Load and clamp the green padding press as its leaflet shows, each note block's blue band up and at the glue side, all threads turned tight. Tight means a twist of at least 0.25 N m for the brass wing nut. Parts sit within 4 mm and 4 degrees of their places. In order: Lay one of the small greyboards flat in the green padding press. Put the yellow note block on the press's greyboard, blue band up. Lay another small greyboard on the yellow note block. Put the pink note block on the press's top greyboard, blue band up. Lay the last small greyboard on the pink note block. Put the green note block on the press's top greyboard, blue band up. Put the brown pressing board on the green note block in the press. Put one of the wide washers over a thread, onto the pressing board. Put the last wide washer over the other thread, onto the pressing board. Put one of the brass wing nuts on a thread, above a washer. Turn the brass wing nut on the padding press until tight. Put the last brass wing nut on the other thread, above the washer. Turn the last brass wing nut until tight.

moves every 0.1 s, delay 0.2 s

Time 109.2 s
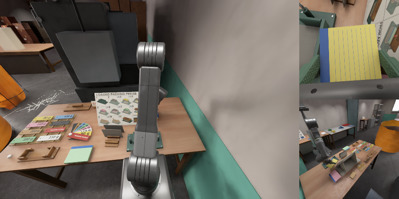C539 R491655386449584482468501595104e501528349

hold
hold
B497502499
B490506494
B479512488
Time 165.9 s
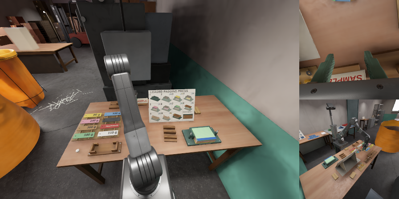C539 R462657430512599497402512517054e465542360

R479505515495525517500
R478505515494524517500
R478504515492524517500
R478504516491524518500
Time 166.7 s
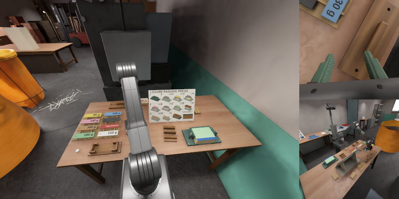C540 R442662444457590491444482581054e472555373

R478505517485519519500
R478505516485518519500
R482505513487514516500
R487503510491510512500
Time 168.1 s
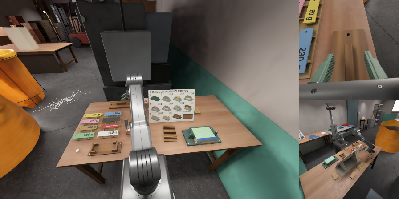C540 R426667457419558493492500600054e478575385

R492508497500501500490
R484518495
R483525495
R489525497501500500500
R494524498
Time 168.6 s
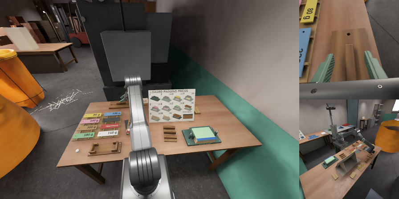C540 R422672456418558494493501600054e476577386

R497521499
R499512499
R500503499
hold
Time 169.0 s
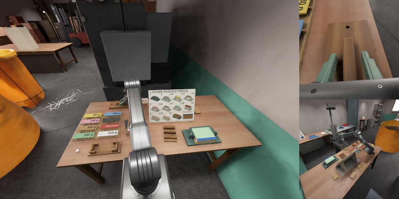C540 R419682455418558494493500600044e473584388

R501499499500500500460
R501499499500500500460
R500499499500500500460
R500499499
R500499499500500500460
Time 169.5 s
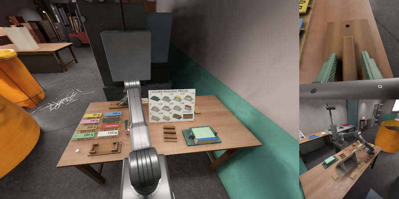C540 R420682455418558494493500600044e473585388

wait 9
R500498499
hold
hold
R500485499
R501469497501498501500
R501454490505491502500
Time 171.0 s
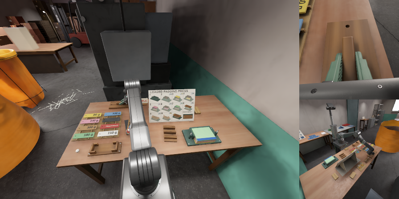C540 R419682455418558494493500600022e473585388

R502447483509483503500
R504442476512477505500
R508442470513474505500
R513446464513472505500
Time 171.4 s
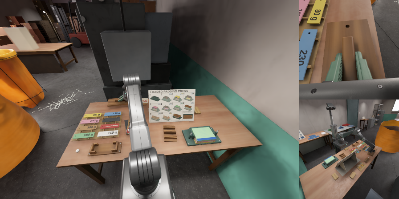C540 R419665451418556488481493598022e474574384

R519450459512471503500
R527460454509472501500
R534469450507473499500
R541482448505475496500
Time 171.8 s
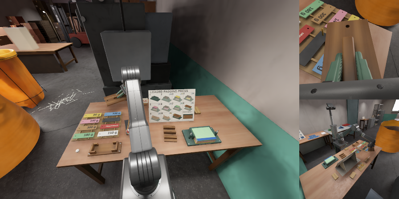C540 R424643437424556466445474579022e475559377

R545491449503478492500
R548500450501480490500
R549505451499481489500
R551509453499482488500
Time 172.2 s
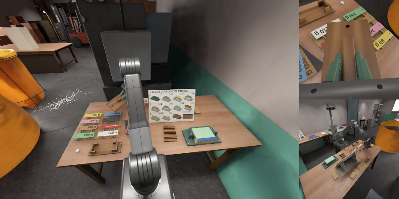C540 R440634416444564447420473553022e477546367

R552511455499482487500
R554512456499482487500
R555512458498481487500
R557511461498480487500
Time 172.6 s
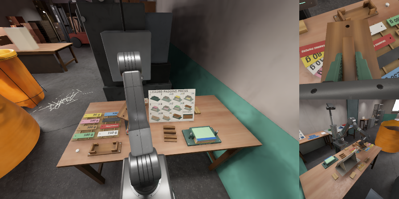C539 R461638396471570435405488530022e478538360

R559511465499478488500
R561509468499475489500
R562508472498473490500
R561507479498470492500
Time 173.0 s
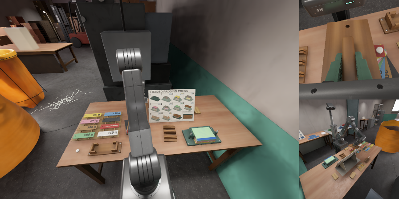C539 R485644379504571430400506501022e479534356

R559506487497469494500
R555506494496469496500
R551506501496468498500
R547506507495468500500
